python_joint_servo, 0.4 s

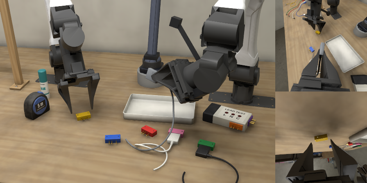R joints 37 -22 148 18 90 1, 270 -143 31, 48 35 -81, -59 81 1, 57. L joints 12 7 109 64 37 65, 298 86 168, -17 -78 -61, -83 44 -33, 10. Camera 1087 266 554, -85 -25 -47, -27 96 -2
right.servo_j([0.640, -0.392, 2.590, 0.309, 1.573, 0.014])
right.gripper.move(0.057)
left.servo_j([0.212, 0.114, 1.909, 1.121, 0.654, 1.139])
left.gripper.move(0.010)

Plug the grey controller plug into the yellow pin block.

right.servo_j([0.640, -0.345, 2.634, 0.229, 1.582, 0.014])
left.gripper.move(0.005)
